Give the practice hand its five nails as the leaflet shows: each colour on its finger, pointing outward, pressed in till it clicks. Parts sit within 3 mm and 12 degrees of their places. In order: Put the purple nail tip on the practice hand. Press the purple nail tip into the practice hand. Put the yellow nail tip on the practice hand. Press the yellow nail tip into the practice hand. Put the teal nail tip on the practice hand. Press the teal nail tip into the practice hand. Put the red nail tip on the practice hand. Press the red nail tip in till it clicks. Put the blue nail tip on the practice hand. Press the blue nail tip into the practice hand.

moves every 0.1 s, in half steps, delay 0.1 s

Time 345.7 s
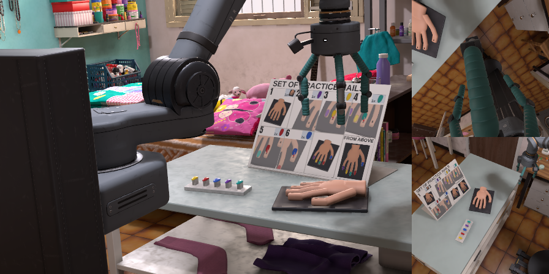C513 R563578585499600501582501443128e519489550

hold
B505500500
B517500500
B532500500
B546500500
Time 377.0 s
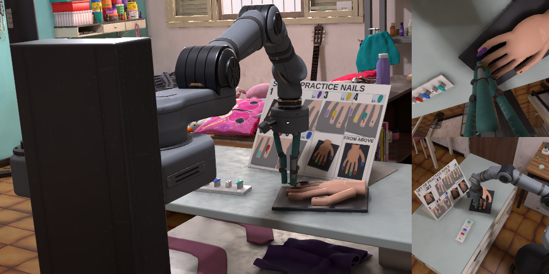C513 R549636671496600501597504475016e529530629

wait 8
R502506500
R502510500
R504514498
R504516498
R504514498
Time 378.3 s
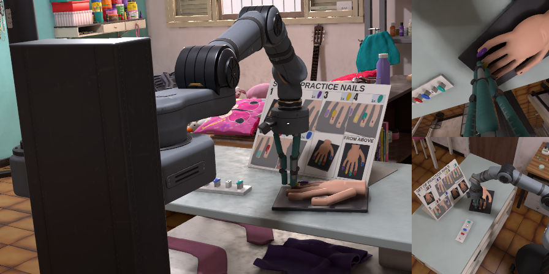C513 R549637671497600501597504475016e529530629

hold
hold
R504510498
R504512498
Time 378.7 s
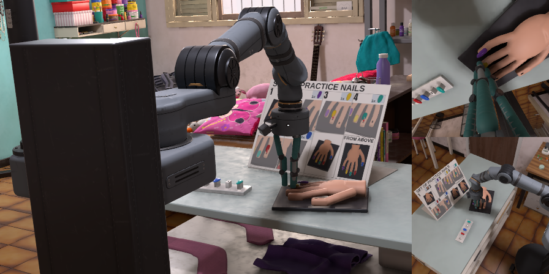C513 R549638671496600501597504475016e529531629

R502508500
R500504500500500502510
R500504500500500502504
hold
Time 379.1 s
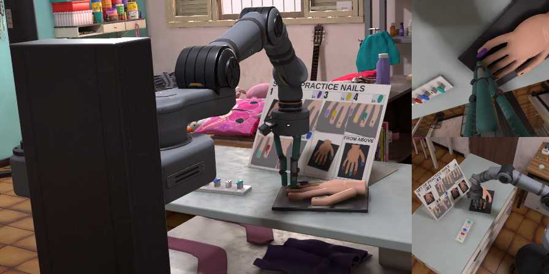C513 R549638671496600501597504475018e529531629

hold
R500502500
R500494500
R500486500500500502500
R506484498505502516500
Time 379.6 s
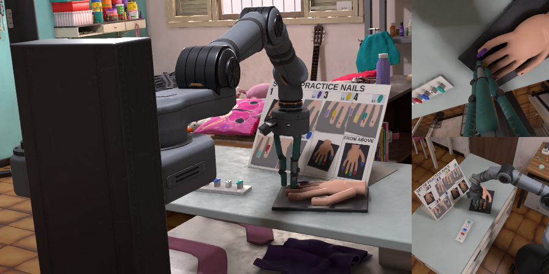C513 R549638671496600501597504475020e529530629

R512488495508504529480
R512494495506502524500
R504498500
hold
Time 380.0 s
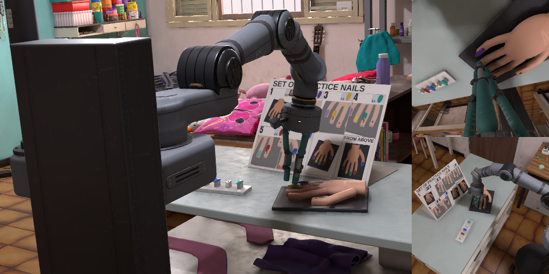C513 R551635670482598505595519475014e536533625

hold
hold
hold
R500506500
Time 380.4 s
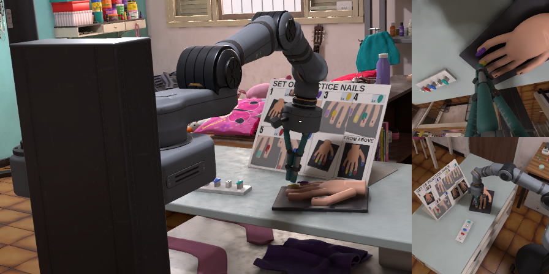C513 R551635671481598505595520475002e536534625

R498514500
R500518500
R502520500
hold
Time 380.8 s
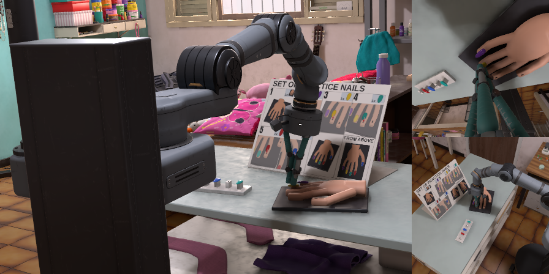C513 R550637671481598505595520475002e536535625

R502514500
hold
R502514500500500500500
hold
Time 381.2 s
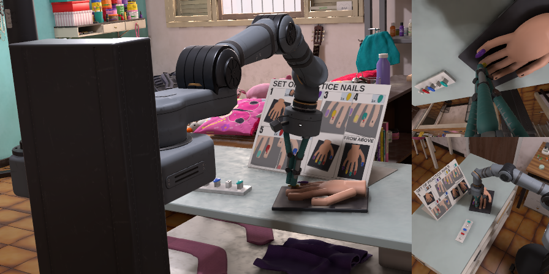C513 R550637671481598505595520475002e536536625

hold
R502498500
R498482502500498500522
R485460509500482498500
